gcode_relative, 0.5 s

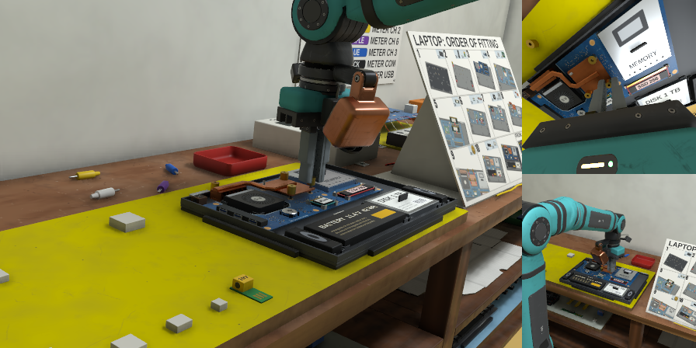R 567 -147 859, 0 0 -100, -57 -82 0, 11. Camera 317 675 1086, 36 -90 -27, -91 -39 10

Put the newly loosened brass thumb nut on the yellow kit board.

G91 G1 X31.5 Y-7.7 Z10.4 A0.0 B-0.2 C-54.1 S0.2
